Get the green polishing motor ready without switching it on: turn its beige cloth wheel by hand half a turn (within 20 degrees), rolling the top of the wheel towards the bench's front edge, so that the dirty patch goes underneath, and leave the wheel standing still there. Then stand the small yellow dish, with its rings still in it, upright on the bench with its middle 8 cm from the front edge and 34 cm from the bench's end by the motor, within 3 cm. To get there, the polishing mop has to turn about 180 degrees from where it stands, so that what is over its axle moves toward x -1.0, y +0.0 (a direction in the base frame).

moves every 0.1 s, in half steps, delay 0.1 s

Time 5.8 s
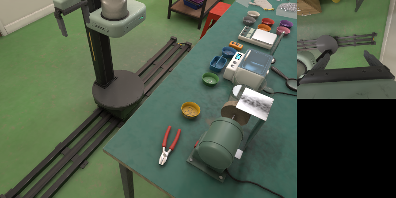C549 R430618444500600500444500417110e453523524

hold
R515502493499500497500
R541506480496500492500
R568508468491500489500
R588510458490500486500
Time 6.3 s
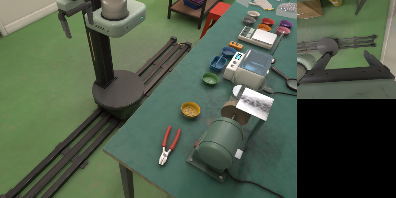C549 R439619440505600497444500417110e454523522

R596512454489500483500
R598514453489500483500
R598512455489500483500
R601512452489500482500
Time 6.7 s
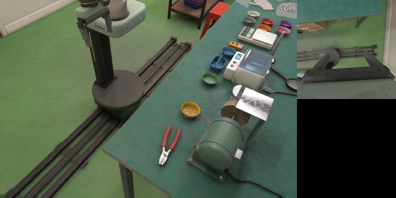C549 R460622430517598489444500417110e457525517

R599510451487500481500
R598510453487500483500
R600510454487500483500
R598510453489500483500
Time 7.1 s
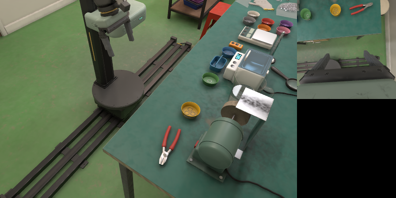C549 R483624419529593480444500417110e461527511

R598512455489500483500
R598510453487500481500
R598510453487500481500
R598510453487500483460
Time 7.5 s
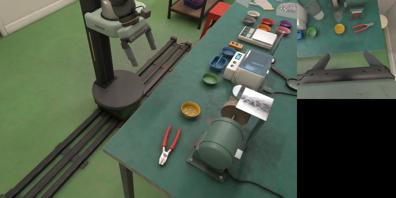C549 R504627409541587472444500417110e465532503

R598510453487500483460
R598508453489500483460
R596508453489500483476
R596510453487500483500
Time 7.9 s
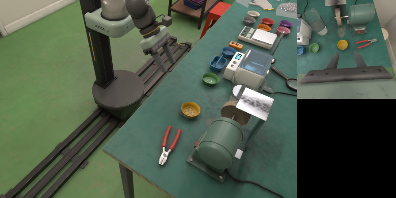C549 R526629398552578465444500417046e470538493

R596510453487500483500
R596508453487500481500
R598508453487500481500
R596508453489500483500
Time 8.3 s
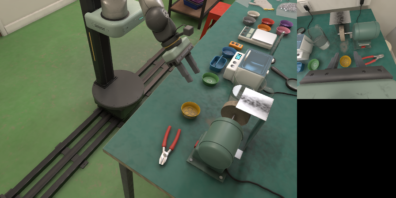C549 R548631388561567459444500417046e474549482

R596508454489500483500
R593508456487500483500
R579506459488500485500
R561504470491500489500
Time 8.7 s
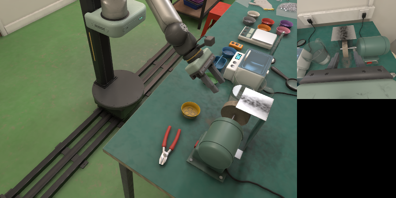C549 R568633379569556454444500417046e480562473

R536502481
R511500491497500497500
hold
hold
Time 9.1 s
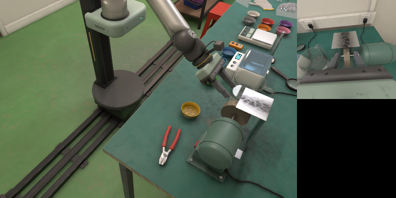C549 R573633376570553453444500417046e481566470

R503504499
R515518493
R529534484
R541542478
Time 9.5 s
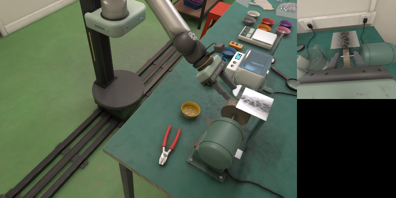C549 R576637374570553453444500417046e485571469

R543542474
R546540471
R544536471
R540530476
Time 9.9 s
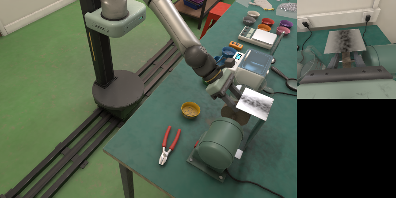C549 R586646368570553453444500417046e496586467

R532522481
R518512489
hold
hold
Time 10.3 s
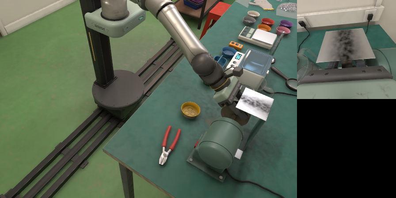C549 R590649366570553453444500417046e501595467

R498500499500500500478
hold
hold
hold
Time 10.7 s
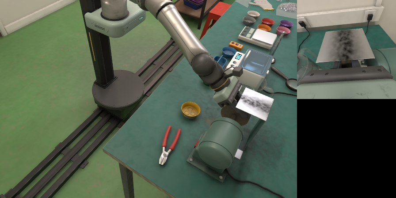C549 R590649366571553453445500417026e501595467

hold
R500500500500500500497
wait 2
R492494506
R482488511
R468486519498500499508
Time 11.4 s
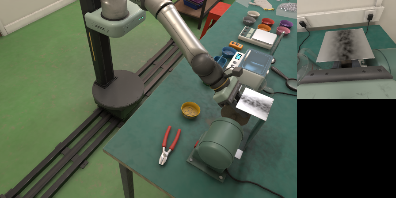C549 R589649366571552453445500417026e499592466

R460486524498502499507e456434498
R457496528500500500500
R457508528500500500500
R457526528500500500500
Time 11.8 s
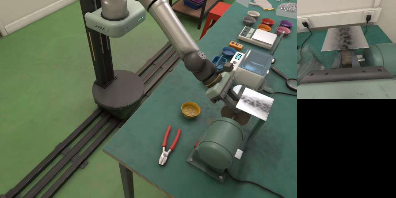C549 R582648371572550452445500417026e487583464

R463538523500500500500
R473548516500500500500
R486554510
R500558500500500500500
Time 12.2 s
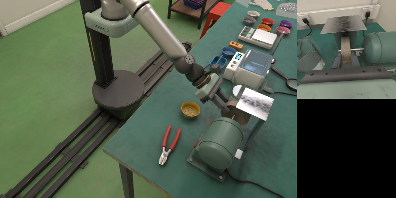C549 R577656374573548452445500417026e473590458

R511556491500500500500
R520546486
R525534481500500500500
R527524482
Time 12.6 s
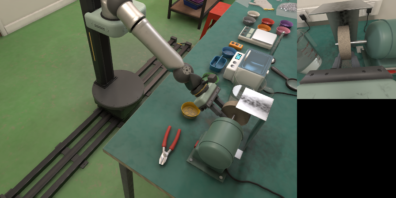C549 R579665373574547452445500416026e477600456

R525514483500502500520
R517506489
hold
hold
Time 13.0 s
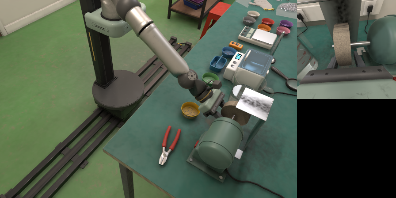C549 R584668370574547451444500417046e483602458

hold
hold
hold
hold
R483490511504498506500
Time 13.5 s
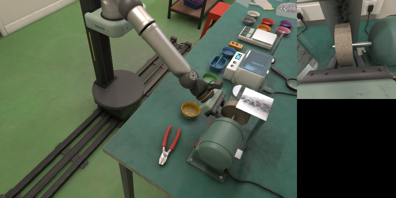C549 R584668370573547451444500417046e484602458

R464480526507498511500
R448472535510500514500
R438476538513500517540
R432482544514500522540
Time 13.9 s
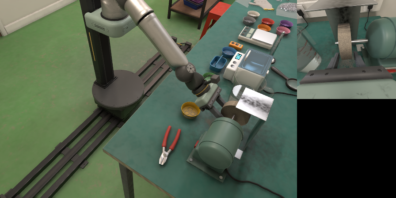C549 R575663375569556454445500417049e481584462

R426498549516500527540
R424512548518500527522e541426554
R424520548518502527500
R425524546518502527500
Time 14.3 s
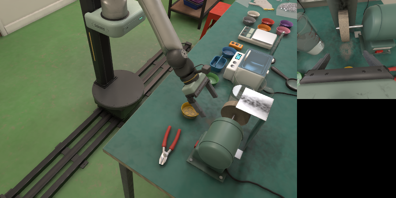C549 R559663386557572462445500417108e487567472

R430524546518500527500
R443518538516500522500
R461512527509500516500
R480508514506500508500
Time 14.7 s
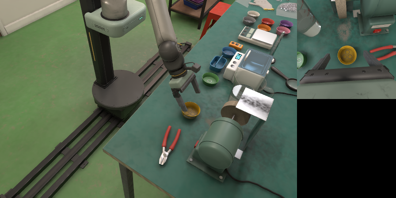C549 R545667395544585470444500417108e492562478

R494504504
hold
hold
R508518494
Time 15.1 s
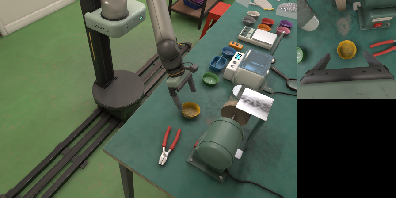C549 R544668396542586472444500417108e492562478

R517538489
R522548486
R520544486
R519540487
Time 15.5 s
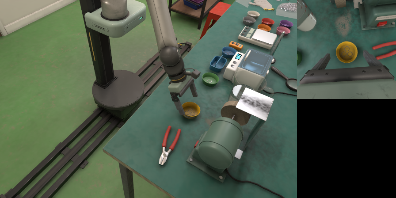C549 R547676393542587472444500417108e495570474

R516534491
R510518495
hold
R500500500
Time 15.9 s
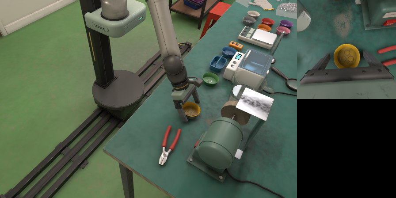C549 R550682392542586472444500417108e497574473

hold
R500500500500500500468
hold
hold
hold
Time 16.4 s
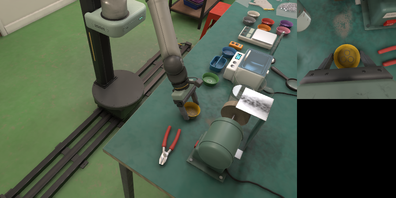C549 R550682392542586472444500417079e497574472

hold
hold
R497480501
R490462505
R471462518
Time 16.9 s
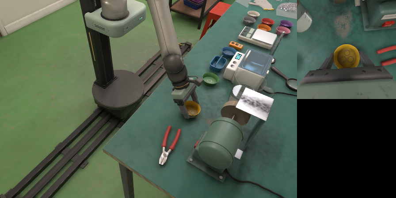C549 R549678392542586472444500417079e496571474

R450476529
R434488539e454450512
R428496543
R428502543
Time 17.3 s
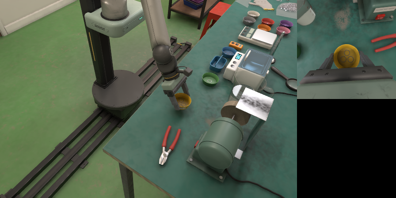C549 R536674400542586472444500417079e486560476

R431506540
R452520528
R475530517
R491534508
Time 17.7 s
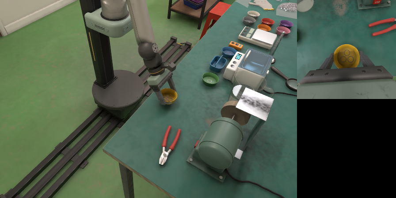C549 R525678407542586472444500417079e474558474

R497526501
R500514500
R500504500
hold
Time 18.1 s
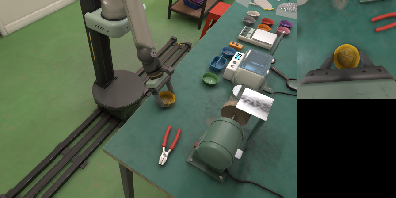C549 R525682407542586472444500417079e472560472

hold
R500500500500500500525
hold
hold
hold
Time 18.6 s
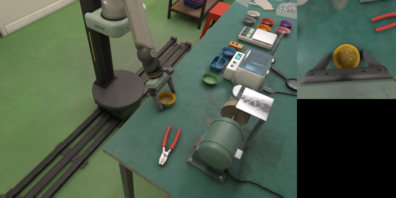C549 R525682407542586472444500417104e472560472

R498496499
R492482506
R483464513
R473446518
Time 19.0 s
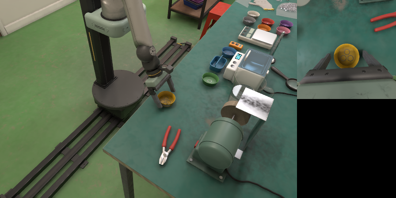C549 R523678408542586472444500417104e471556475

R468434519
R467430523
R469436523
R473448516
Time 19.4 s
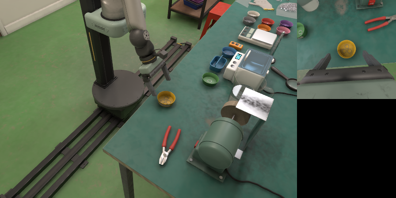C549 R516663413542586472444500417104e468545485

R482464511
R492482506
hold
hold
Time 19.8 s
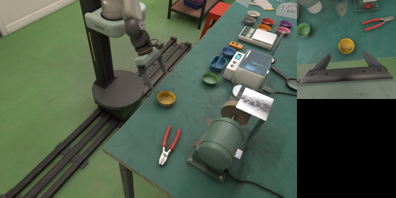C549 R513658415542586472444500417104e467541489

hold
hold
hold
hold
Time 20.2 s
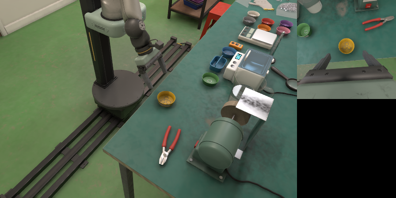C549 R513658415542586472444500417104e467541489

hold
hold
hold
hold
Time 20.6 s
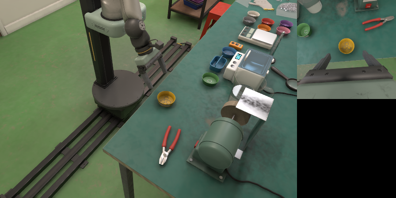C549 R513658415542586472444500417104e467541489

done
